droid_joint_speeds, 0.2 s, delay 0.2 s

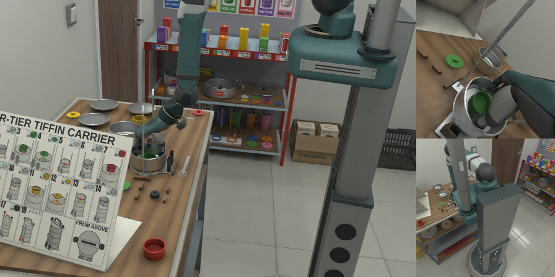R joints -16 76 103 -35 2, 533 149 946, -2 1 -100, 97 25 -1, 38, tips 15 11 125, 15 82 126, 6 44 65. Torso joints 980. Base. Camera 98 1281 1620, 19 -87 -45, -97 -24 6

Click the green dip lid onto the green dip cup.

[0.00, -0.08, 0.07, 0.01, 0.00, 0.59, 0.000, 0.000, 0.000, 0.000, 0.000, 0.000, 0.000, -0.001, 0.018, 0.000, 0.000, 0.000, 0.00]
